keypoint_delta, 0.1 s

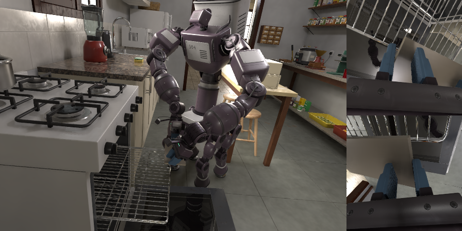R 56 531 941, 0 92 -40, -3 40 92, 29. L 42 525 760, -51 86 7, -29 -25 92, 29. Camera 1168, 3 38 92, 100 -9 0

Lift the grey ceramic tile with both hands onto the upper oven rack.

R497498495503498498502497488 L497502507501499504498499513
